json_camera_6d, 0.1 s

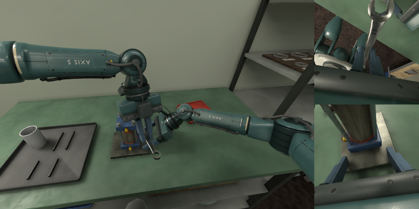R -50 145 588, -79 54 29, -12 -60 79, 85. L -32 94 396, 15 93 32, 88 -27 38, 12. Base. Camera 501, 0 -80 -61
{"right": {"position": [-0.050, 0.145, 0.588], "rotation": [-0.597, -0.591, -0.542, -0.122, -0.601, 0.790], "gripper": 0.085}, "left": {"position": [-0.032, 0.094, 0.396], "rotation": [-0.445, -0.229, 0.866, 0.883, -0.273, 0.381], "gripper": 0.012}, "base": [0.000, 0.000, 0.000]}

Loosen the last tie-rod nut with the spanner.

{"right": {"position": [-0.047, 0.167, 0.600], "rotation": [-0.634, -0.569, -0.523, -0.126, -0.591, 0.797], "gripper": 0.085}, "left": {"position": [-0.071, 0.089, 0.379], "rotation": [-0.283, -0.267, 0.921, 0.954, -0.178, 0.242], "gripper": 0.000}, "base": [0.000, 0.000, 0.000]}
